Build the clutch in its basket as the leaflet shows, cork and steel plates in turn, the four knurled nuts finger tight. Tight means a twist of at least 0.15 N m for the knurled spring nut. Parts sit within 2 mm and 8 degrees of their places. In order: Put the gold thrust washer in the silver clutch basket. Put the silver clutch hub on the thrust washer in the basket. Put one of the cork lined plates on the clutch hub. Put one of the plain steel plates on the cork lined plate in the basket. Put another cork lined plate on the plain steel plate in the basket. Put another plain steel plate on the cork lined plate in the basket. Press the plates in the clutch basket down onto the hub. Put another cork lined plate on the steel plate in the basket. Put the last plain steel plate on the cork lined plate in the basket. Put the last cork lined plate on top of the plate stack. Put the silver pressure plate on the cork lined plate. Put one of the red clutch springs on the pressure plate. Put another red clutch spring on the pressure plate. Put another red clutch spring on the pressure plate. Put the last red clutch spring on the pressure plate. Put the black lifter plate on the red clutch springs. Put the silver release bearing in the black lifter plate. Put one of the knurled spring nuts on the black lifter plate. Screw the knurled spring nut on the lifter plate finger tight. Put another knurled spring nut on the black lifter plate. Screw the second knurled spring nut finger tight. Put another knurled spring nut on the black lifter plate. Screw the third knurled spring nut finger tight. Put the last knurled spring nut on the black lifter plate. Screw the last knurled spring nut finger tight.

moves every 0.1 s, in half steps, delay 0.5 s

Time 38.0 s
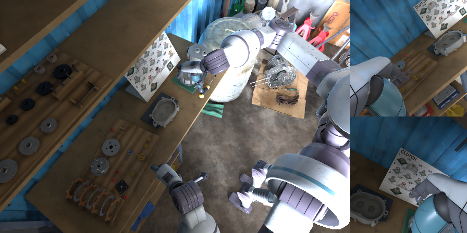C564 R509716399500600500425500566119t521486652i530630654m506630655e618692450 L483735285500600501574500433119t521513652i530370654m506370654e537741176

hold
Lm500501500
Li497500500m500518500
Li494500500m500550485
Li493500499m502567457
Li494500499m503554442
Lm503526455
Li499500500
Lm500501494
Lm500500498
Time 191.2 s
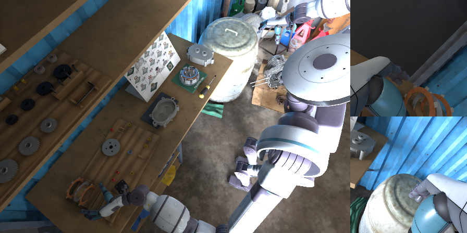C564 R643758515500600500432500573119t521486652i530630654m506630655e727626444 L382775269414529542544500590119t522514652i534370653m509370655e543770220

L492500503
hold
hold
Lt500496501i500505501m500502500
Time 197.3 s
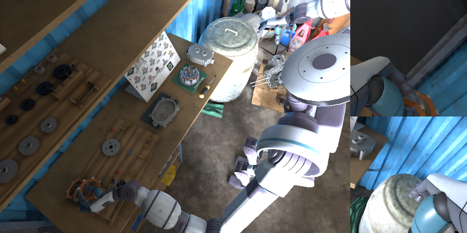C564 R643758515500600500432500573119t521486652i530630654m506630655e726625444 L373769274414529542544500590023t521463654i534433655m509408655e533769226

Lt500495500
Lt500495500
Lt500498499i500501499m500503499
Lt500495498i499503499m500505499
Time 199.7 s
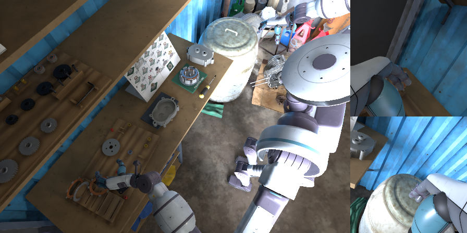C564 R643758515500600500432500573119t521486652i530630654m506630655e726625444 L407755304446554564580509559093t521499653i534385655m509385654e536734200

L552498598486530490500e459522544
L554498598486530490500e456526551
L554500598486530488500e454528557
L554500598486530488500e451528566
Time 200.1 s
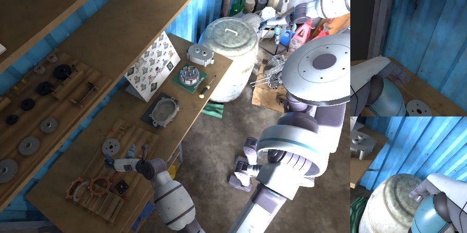C564 R643758515500600500432500573119t521486652i530630654m506630655e726625444 L418755322462564567590509543117t521512653i534375655m509373655e530734205

L556500597484530493500e452526570
L558502597484530499500e454526571
L561500599483530505500e456524573
L563502598483532509500
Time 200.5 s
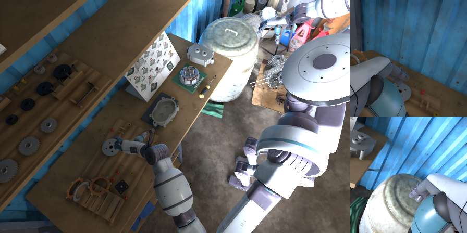C564 R643758515500600500432500573119t521486652i530630654m506630655e726625444 L432755345482574565598505520119t521513652i533370653m509370655e521738214

L562502596483532509500
L562506594483530509500
L560504597483530509500e461512586
L562504596483530509500e461506588
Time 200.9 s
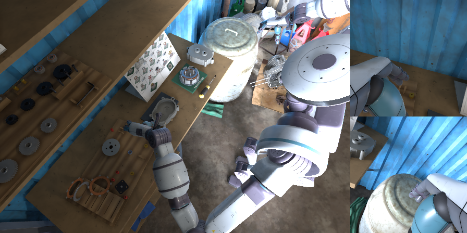C564 R643758515500600500432500573119t521486652i530630654m506630655e726625444 L444755364499582558600502499119t521513652i533370653m509370655e511744228

L562502596483530509500e462504592
L564504596483530509500e467504598
L564504596483532509500e470500601
L564504596483532509500e472496603
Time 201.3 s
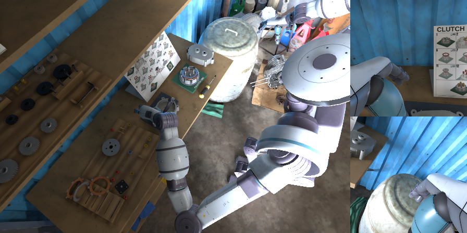C564 R643758515500600500432500573119t521486652i530630654m506630655e726625444 L458756384505588547597507476119t521513652i533370653m509370655e503749244

L564506596483530509500e475492606
L567504598483530509500e479488608
L566504596483530509500e484486611
L566506596483530509500e490484610
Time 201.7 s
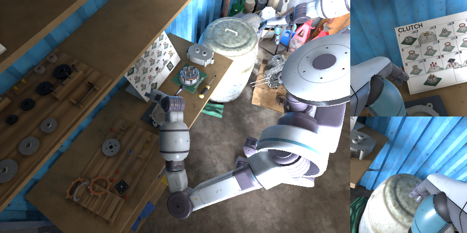C564 R643758515500600500432500573119t521486652i530630654m506630655e726625444 L471758403507594534589510455119t521513652i533370653m509370655e495750264

L564510594483530509500e495482609
L562516592485530509500e501482606
L558524583485528509500e505488595
L544522565489522506500e507492574
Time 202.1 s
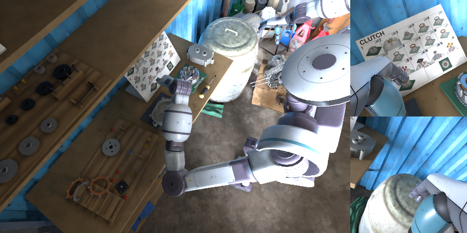C564 R643758515501600500432500573119t521486652i530630654m506630655e726625444 L484759423506598520576508435119t521513652i533370653m509370655e490749286

L531516545492514503500e507494550
L514508522498508502500
L505504505
hold
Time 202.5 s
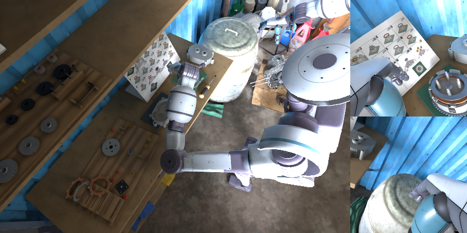C564 R643758515501600500432500573119t521486652i530630654m506630655e727626444 L498761442503600507559504420119t521513652i533370653m509370655e489745309

L500500498
L503500504
L509506517
L517512527
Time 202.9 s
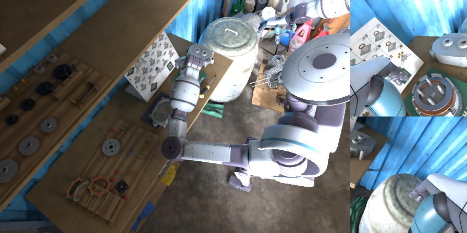C564 R643758515500600500432500573119t521486652i530630654m506630655e726625444 L505765452499600500549500413119t521513652i533370653m509370655e490743321

L523516535
L523516536
L523518536
L520520531
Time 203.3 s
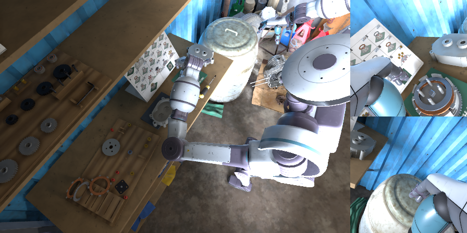C564 R643758515500600500432500573119t521486652i530630654m506630655e726626444 L505765452499600501549501413119t521513652i533370653m509370655e490744321

L514522520500500500500
L506522509e503506506
L500522502e502506498
L500520500e503508495
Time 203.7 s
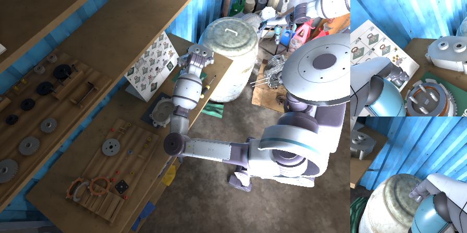C564 R643758515500600500432500573119t521486652i530630654m506630655e726626444 L509768458500600501549501413119t521513652i533370653m509370655e493745327

L498518500e503508495
L498514500
L496508501
L496502501
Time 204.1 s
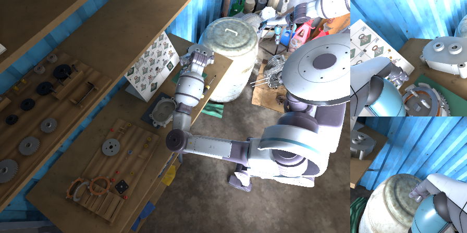C564 R643758515500600500432500573119t521486652i530630654m506630655e726625444 L512772463500600500549501413119t521513652i533370653m509370655e495747331

L494500499
L494500499
L492500499
L492500499
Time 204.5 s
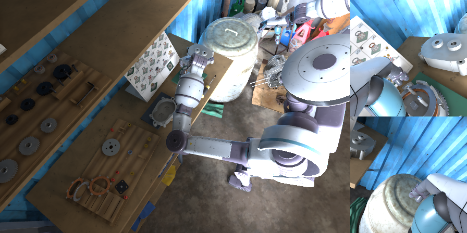C564 R643758515500600500432500573119t521486652i530630654m506630655e726625444 L512776463499600500549501413119t521513652i533370653m509370655e495748331

L492500499
L492502499t497498500
Lt495497500
hold
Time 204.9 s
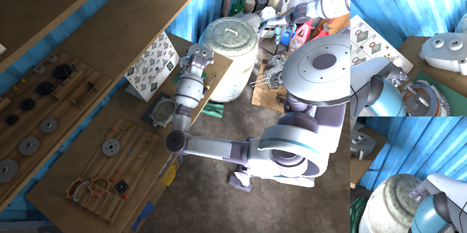C564 R643758515500600500432500573119t521486652i530630654m506630655e726625444 L511776463500600501549501413119t523514652i533370653m509370655e495748330

Lt494496501
Lt493495501
hold
L496500499t492494501
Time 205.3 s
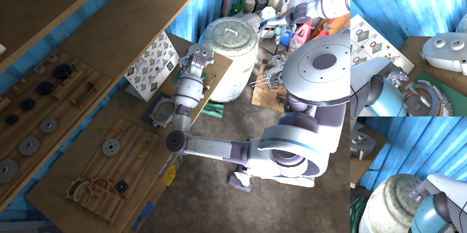C564 R643758515500600500432500573119t521486652i530630654m506630655e726625444 L510776463500600501550501413119t525516651i533370653m509370655e495748330

Lt492494501
Lt492493501
Lt492492501
hold
Lt492492501
Lt491492501
hold
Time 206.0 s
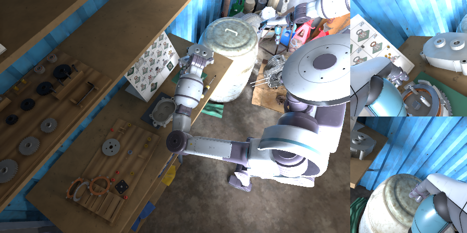C564 R643758515500600500432500573119t521486652i530630654m506630655e726625444 L510776463500600501550501413119t523516651i533370653m509370655e495749330

hold
hold
Lt491493500
hold
Lt490493500
Lt488493500
Lt487493500
Lt488493500
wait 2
Lt490493500
hold
Lt491493501
hold
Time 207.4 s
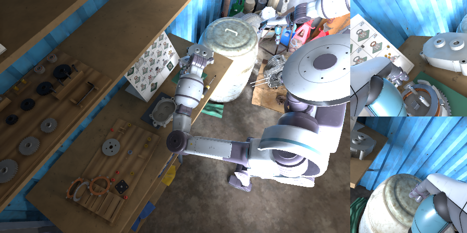C564 R644758515500600500432500573119t521486652i530630654m506630655e726625444 L511776463500600501551501414119t523513651i533370653m509370655e495749330

Lt492494500
Lt492493500
Lt492493500
Lt491494500
Lt492495500
Lt493496501
Lt494495501
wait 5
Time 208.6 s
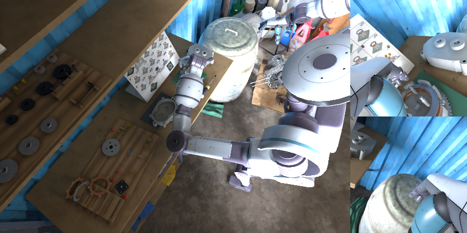C564 R643758515500600500432500573119t521486652i530630654m506630655e726625444 L510776463500600501550501414119t525512651i533370653m509370655e495749330

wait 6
L502496498
L507492493
L499482484
L487472472
L475462462
L474462460t501503500
L477464464t503506500e482478467
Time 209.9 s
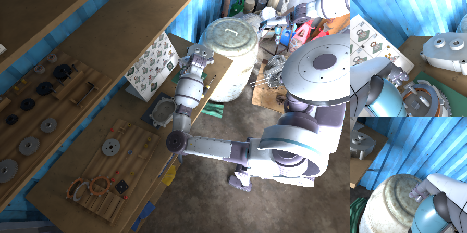C564 R643758515500600500432500573119t521486652i530630654m506630655e726625444 L511776463500600501550501413119t524510652i533370653m509370655e495749330

L482472471
L489482484t502503500
Lt501501500
hold
